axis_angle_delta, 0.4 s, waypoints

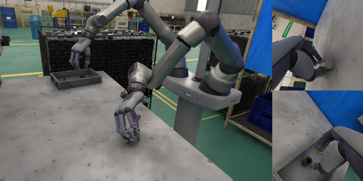R 630 -254 98, 0 0 -100, 91 42 0, 45, tips 16 21 137, 25 82 138, 5 82 138, -11 31 88. L 654 319 21, 1 60 -80, -91 -33 -26, 18, tips 15 -32 137, 24 -69 138, 5 -64 137, -11 -28 71. Camera 939 746 405, -51 -76 -39, -84 53 6

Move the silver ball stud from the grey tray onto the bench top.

right position: 0.0 0.0 0.0; gripper: 4.5; thumb: 0.0 0.0 0.0; index: 0.0 0.0 0.0; middle: 0.0 0.0 0.0; ring: 0.0 0.0 0.0
left position: 0.0 0.0 0.0; rotation: -0.67 0.65 -0.36 0.1; gripper: 2.1; thumb: 0.0 0.2 0.0; index: 0.0 -0.2 0.0; middle: 0.0 -0.2 0.0; ring: 0.0 0.0 0.1
